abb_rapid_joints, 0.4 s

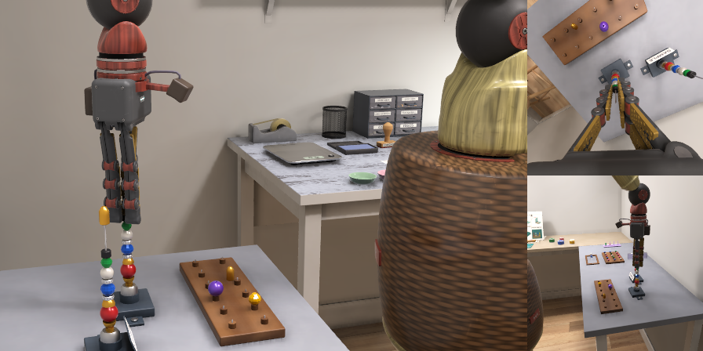R joints -22 22 26 90 0 41 30, 575 223 151, 1 0 -100, 13 99 0, 9. Torso joints 253. Camera 357 1159 449, 3 -97 -26, -100 -3 1
MoveAbsJ [-22.3,21.7,26.2,90.3,-0.2,41.1,29.8], vmax, fine, tool0;
g_MoveTo 9.4;
Set_torso [252.6];

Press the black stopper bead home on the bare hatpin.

MoveAbsJ [-22.3,22.2,26.4,90.2,-0.2,41.2,29.9], vmax, fine, tool0;
g_MoveTo 0.0;
